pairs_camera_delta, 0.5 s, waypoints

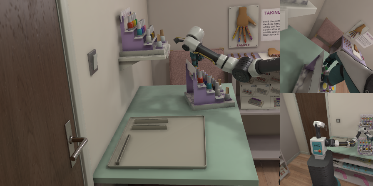R 306 -149 1980, 8 94 33, 19 -34 92, 30, tips 15 24 124, 24 69 125, 6 70 125, -10 40 65, -21 39 58. Base. Camera 691, -8 -95 -31

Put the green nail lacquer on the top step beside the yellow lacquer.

position x=+21 y=-49 z=-13 grip=+1 thumb thumb_x=+0 thumb_y=-1 thumb_z=+0 index index_x=+0 index_y=+0 index_z=+0 middle middle_x=+0 middle_y=-1 middle_z=+0 ring ring_x=+0 ring_y=+0 ring_z=+1 little little_x=+1 little_y=+0 little_z=+1 | base forward=+0 left=+0 turn_left=+0.0
